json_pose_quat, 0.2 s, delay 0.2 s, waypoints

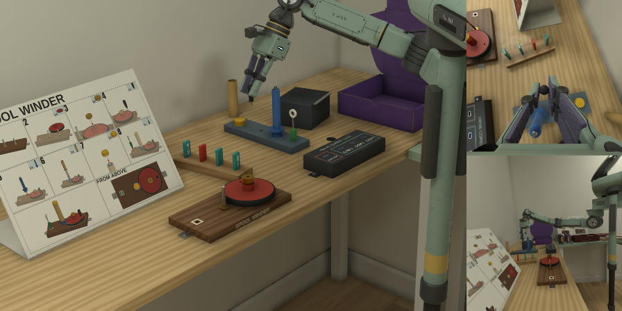R 722 385 159, -20 48 -86, 92 38 0, 14. Base. Camera -1115 682 796, 91 -12 -40, -15 -99 -5
{"arm": {"position": [0.722, 0.385, 0.159], "rotation": [0.223, -0.534, -0.801, -0.151], "gripper": 0.014}, "base": [0.000, 0.000, 0.000]}

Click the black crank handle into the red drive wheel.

{"arm": {"position": [0.625, 0.410, 0.149], "rotation": [0.226, -0.534, -0.801, -0.149], "gripper": 0.009}}
